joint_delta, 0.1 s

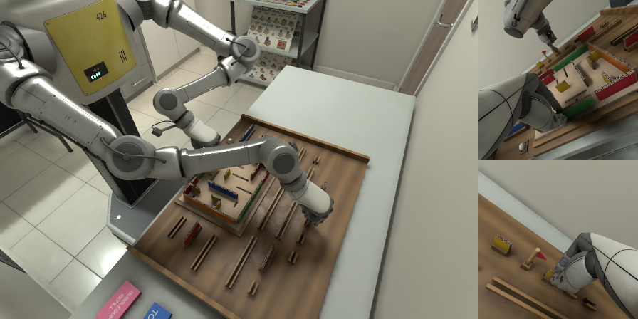R joints 62 10 -48 50 25 -63 49, 847 -38 52, 0 0 -100, 100 0 0, 0, tips 17 41 134, 18 58 136, 7 49 68, -11 47 61. L joints 61 28 -94 128 18 -108 118, 482 -1 51, 10 3 -100, -99 -11 -10, 0, tips 17 -42 134, 18 -59 136, 7 -48 67, -11 -46 60. Torso joints 724. Base. Camera 865 -427 698, -35 55 -76, 86 50 -3

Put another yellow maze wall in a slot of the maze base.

R497522517569500445502501t501512496i502487495m500500500r500500500 L500499500499501500500500t500501500i500499500m500500500r500500500 B500500500
